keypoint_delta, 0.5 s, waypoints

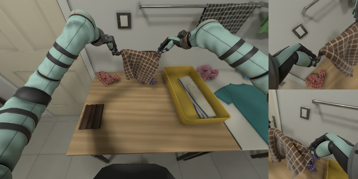R 133 244 474, -59 80 7, -8 -14 99, 0, tips 14 39 102, 19 49 105, 4 43 103. L -98 245 471, 24 96 17, -13 20 -97, 0, tips 15 -40 103, 19 -45 106, 4 -31 101. Base. Head 0 40. Camera 558, 0 74 67, 100 0 0

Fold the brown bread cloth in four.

R500501500502501499502501499t503526484i497478489m500495497 L499501500499501496500499504t503473483i496527485m501505497 B500500500
